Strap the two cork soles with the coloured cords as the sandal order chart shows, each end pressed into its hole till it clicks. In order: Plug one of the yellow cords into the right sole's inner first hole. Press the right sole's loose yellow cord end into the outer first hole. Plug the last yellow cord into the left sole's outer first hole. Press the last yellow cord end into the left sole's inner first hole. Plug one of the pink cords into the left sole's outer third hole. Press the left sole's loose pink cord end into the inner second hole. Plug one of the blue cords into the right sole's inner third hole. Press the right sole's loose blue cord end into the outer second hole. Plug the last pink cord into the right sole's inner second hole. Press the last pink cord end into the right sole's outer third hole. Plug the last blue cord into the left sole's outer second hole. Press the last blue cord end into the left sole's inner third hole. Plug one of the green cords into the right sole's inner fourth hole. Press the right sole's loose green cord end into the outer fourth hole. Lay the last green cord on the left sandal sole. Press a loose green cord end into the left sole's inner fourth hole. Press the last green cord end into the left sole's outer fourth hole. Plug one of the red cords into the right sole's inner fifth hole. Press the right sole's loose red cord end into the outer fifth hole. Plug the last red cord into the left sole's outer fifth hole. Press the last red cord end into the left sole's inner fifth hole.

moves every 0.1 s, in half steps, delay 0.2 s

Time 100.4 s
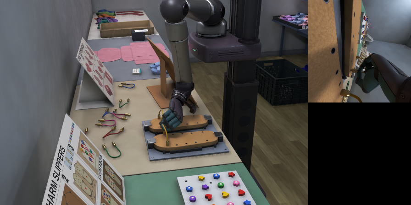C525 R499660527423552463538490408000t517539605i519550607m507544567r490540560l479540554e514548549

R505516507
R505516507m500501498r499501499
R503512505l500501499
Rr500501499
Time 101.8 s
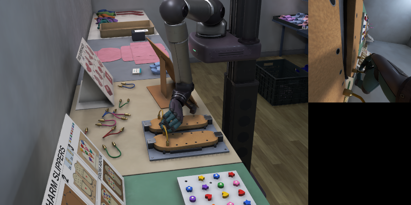C525 R499661527424553463538491408009t517531606i518564608m506544571r490541562l479540556e514549549

R525492508502498500500i500499500m500500503r500500502
R530476493507480495500t500501500r500500502
R536458477514462491500l500499501
R532448479519446490500r500499501
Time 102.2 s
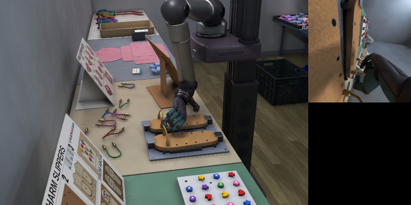C525 R503660529424553463539491408013t517527607i518567608m506544574r490541564l478540558e515549549

R520452492521442488500r500499501
R505462507523442491500
R494470517522442493500
R486474524522444495500l501500500
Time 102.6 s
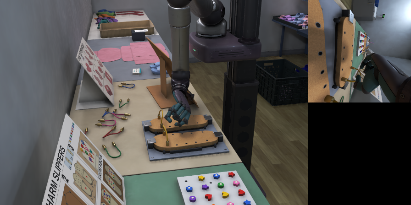C525 R509652525443563447567498426012t517528607i517566608m506544574r490540566l478539559e519532552

R483478529522444495500
R478480532523444497500
R473482537523440499500e504478511
R467484544524438503500
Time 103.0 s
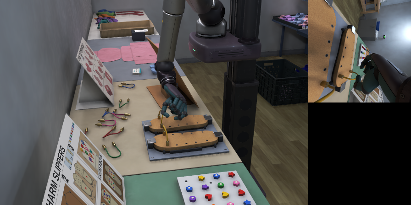C525 R507649528461570440585503448012t517528607i517566608m506544574r490540566l479539559e519525556

R462486549525434506500
R457488554527434508500
R453490555526432510500
R450492558526432512500
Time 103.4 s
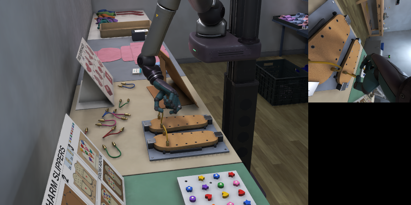C525 R502646536484579441599510488012t517528607i517566608m506544574r490540566l479539559e520522557

R447494560527434516500
R447494562526434520500e522522474
R444496563526434522500
R442498565527436525500
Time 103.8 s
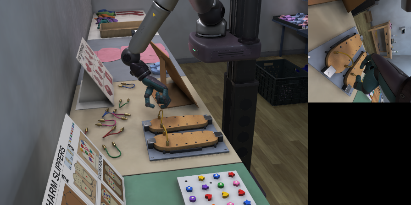C525 R493645546498586450594518528012t517528607i517566608m506544574r490540566l479539559e522524555

R438502564527436527500
R434504563528438531500
R434506565528438531500
R430506564527440533500
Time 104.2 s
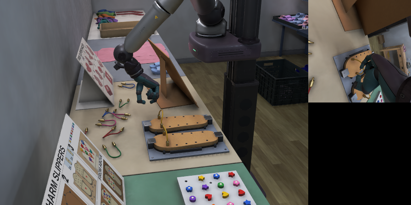C525 R485645556502592462577523559012t517528607i517566608m506544574r490540566l479539559e525527552

R428510564529442535500
R426512563531442536500
R425516561532444538500
R421518558532444538500e549582458
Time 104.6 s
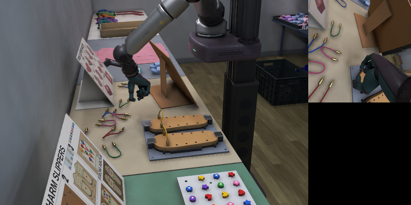C525 R470647568493597478543523587012t517528607i517566608m506544574r490540566l479539559e531533546

R418522553534446539500e553604455
R416528546536448539500e551626458
R411532539536448539500e553646465
R404542523538450540500
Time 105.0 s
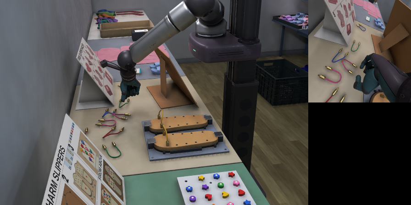C525 R456651578476597493510510599012t517528607i517566608m506544574r490540566l479539559e539548539

R406546509536452539500
R433536499526466529500
R466522498
hold
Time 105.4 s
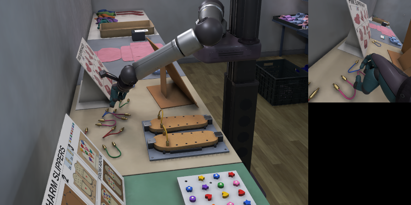C525 R440657581457590503483489598012t517528607i517566608m506544574r490540566l479539559e545573536

R502502502502498502500
hold
hold
R486528497484492488500
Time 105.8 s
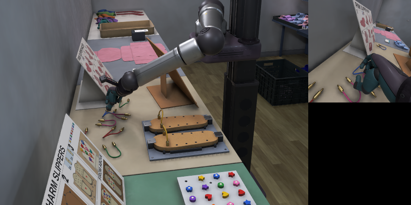C525 R438658581455589503480486597012t517528607i517566608m506544574r490540566l479539559e546576537

R473556492470486479500
R463572490470486479500
R467570490
R479558491
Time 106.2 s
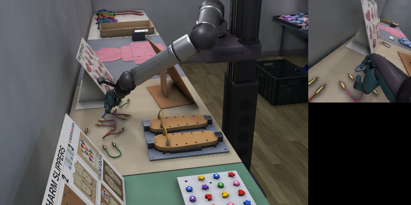C525 R435666579463592491474499597012t517528607i517566608m506544574r490540566l479539559e534570539

R491546496
R498532502
R500522502t500505500i500495500
hold
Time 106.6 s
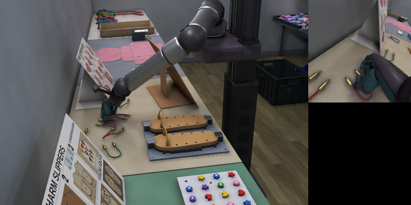C525 R432675578465593488473502596012t517528607i517566608m506544574r490540566l479539559e530575541

hold
Ri500501500
Ri500501500
Rt500501500
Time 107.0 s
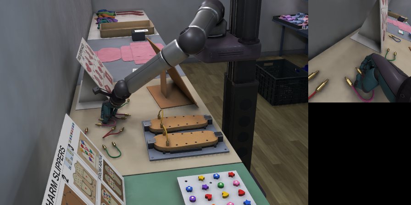C525 R432676578465593488473502596006t517533607i518564608m506544574r490540566l479539559e530576541

Rt500502500
Rt500503500
hold
hold
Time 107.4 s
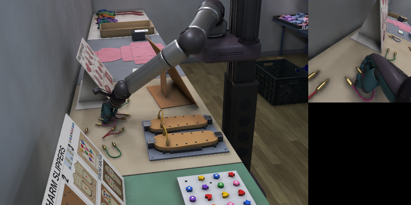C525 R432676578465593488473502596005t517535607i518565607m506544574r490540566l479539559e530576541

hold
hold
Rt501502497i501495498m500500499r500500499
Rt501508494i502489495m500500497r500500497l500500498
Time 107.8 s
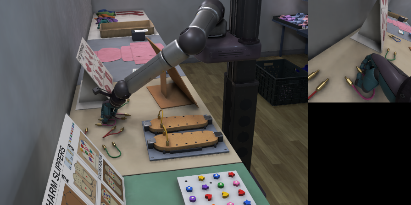C525 R432676578465593488473502596003t517536607i518565607m506544574r490540566l479539559e530576541

Rt502513491i503484493
Rm500500497r500500497l501500497
Rt502512494m500500497r500500497
Ri501487494m500500497l501501498
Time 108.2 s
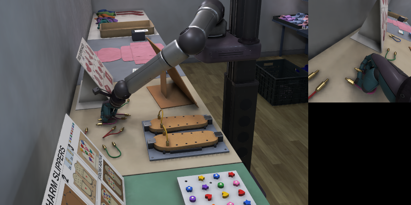C525 R432676578465593488473502596000t518539604i520561606m506544571r490540563l479539557e530576541

Rt501513493m500500497r500500497l500500498
Ri502486493m500500497l500500498
Rt502513492m500500497r500501497l500500498
hold
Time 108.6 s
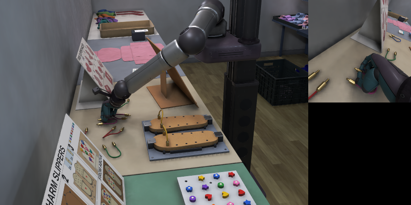C525 R432676578465593488473502596000t518539605i519560606m506544567r490540560l479539554e530576541

Rt502514491i500486492m500500497r500501498l500501498
hold
hold
Rm500501499r499501499l500501499
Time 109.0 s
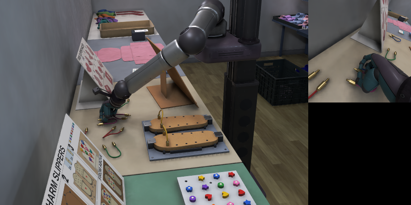C525 R432676578465593488473502596000t517539605i520560606m506544564r490541558l479540552e530576541

hold
hold
R503504503r500502499
hold
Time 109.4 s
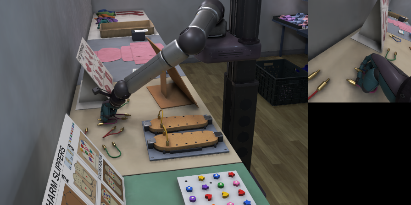C525 R432676578465593488472502596000t518540605i519560606m506545563r490542557l478541551e530576541

hold
hold
hold
hold
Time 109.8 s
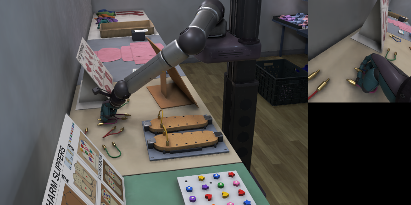C525 R432676578465593488472502596000t518540604i519560606m506545563r490543556l478541551e530576541

R503498503
R503490503
R503478503
R504464501496502501500
R507438497482510508500
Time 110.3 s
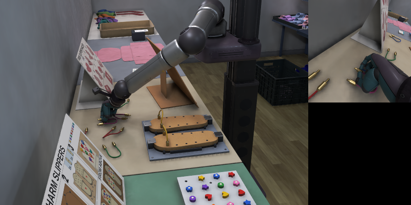C525 R432675578465593488472502596000t518540604i519560607m506545563r490543556l478541551e530576541

R512416492466522515500
R519406488452534522500
R528408484446540522500
R535418479441542523500
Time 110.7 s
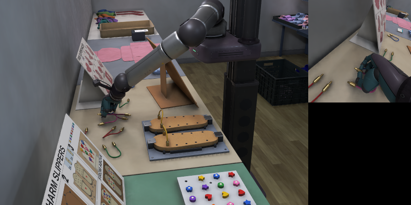C525 R432667577461590482477510597000t518540605i518560607m506545563r490543556l478541551e530566540

R543426475442544522500
R547436474442546520500
R552442471443548518500
R554448471443548516500
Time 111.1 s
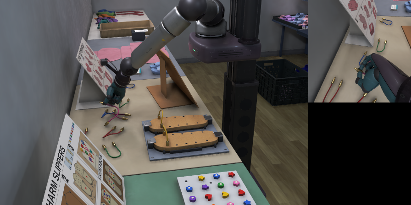C525 R437652573443575466497539592000t518540605i518560607m506545563r490543556l478541551e530543543

R556452470442550513500
R556456470442550511500
R559458466444552512500e445394606
R559458464444552510500e455416598
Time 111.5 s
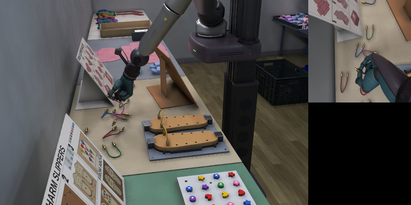C525 R446641566424554463517571568000t518540605i518560607m506545563r490543556l478541551e527518556

R562462461444552510500
R564464461445552508500
R566468462445552506500
R567470460446554504500
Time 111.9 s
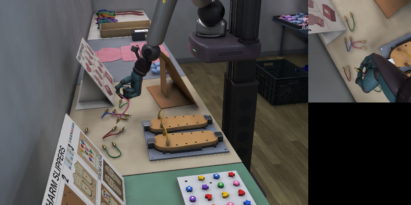C525 R454635561413540472528588539000t518540605i518560607m506545563r490543556l478541551e521507568

R569474460446554504500
R571476459446554504500
R573478459446554504500
R575480458444556502500
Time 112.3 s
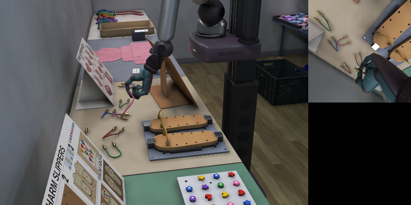C525 R465629555405531490531595501000t518540605i518560607m506545563r490543556l478541551e521502576

R578482456445556500500
R578484454445554500500
R580488455447554500500
R583490453447554500500
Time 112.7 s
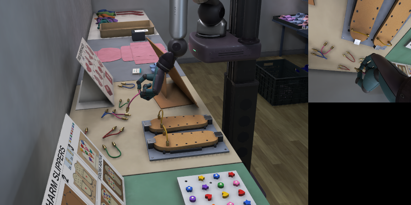C525 R479626547406531514522588457000t518540605i518560607m506545563r490543556l478541551e523500576

R585494452445556498500
R585498450445554498500
R588502448445554498500
R590506447445554500500
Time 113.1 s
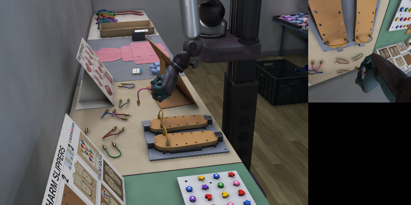C525 R493625540414539532504569428000t518540605i518560607m506545563r490543556l478541551e527501572

R593512445445554498500
R593520445445554498500
R593528443445554498500
R592540441443554499500
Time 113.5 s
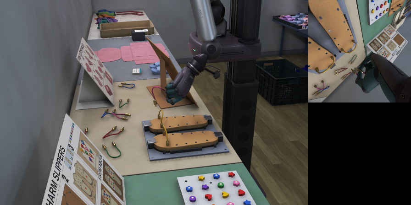C525 R508627531426552543479543412000t518540605i518560607m506545563r490543556l478541551e532506564

R588554440445552500500
R575570443449546501500
R560582452455540500500
R531588470469526501500
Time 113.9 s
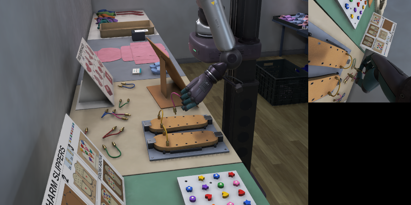C525 R524635521441567545452515414000t518539605i518560607m506545563r490543556l478541551e539517552

R507590487
R481586502
R465580508
R448564511
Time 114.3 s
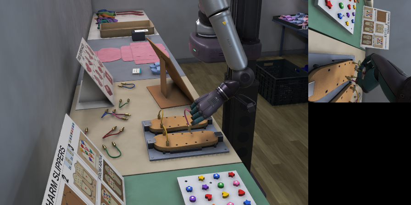C525 R529650515447574541439501421000t518539605i518560607m506545563r490543556l478541551e543531543

R440546513
R453524510
hold
R493500503498500500500
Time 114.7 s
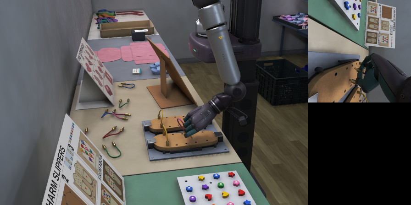C525 R522660516447574541439500421000t518539605i518560607m506545563r490543556l478541551e540537542

hold
hold
hold
R500500498510500510500e508518492
R503500495518498519500
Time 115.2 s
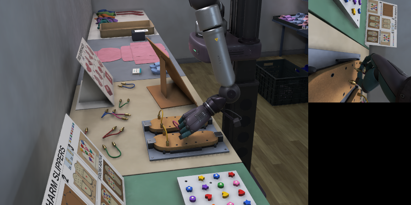C525 R519661517447574541439500421000t518539605i518560607m506545563r490543556l478541551e539538542

R504500491527498527500
R507500489528498529500
R507500489530500531500
R506500491530500531500
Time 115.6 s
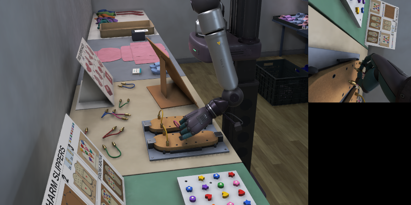C525 R519661516439564548440502420000t518539605i518560607m506545563r490543556l478541551e544544539

R504502491530500531500
R504504491528498529500
R503506495520498521500
R502508498
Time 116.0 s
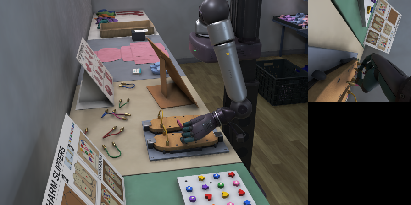C525 R519660515431545556439505421000t518539605i518560607m506545563r490543556l478541551e550551537

R500508500
R500506500
R500504500
R502504502
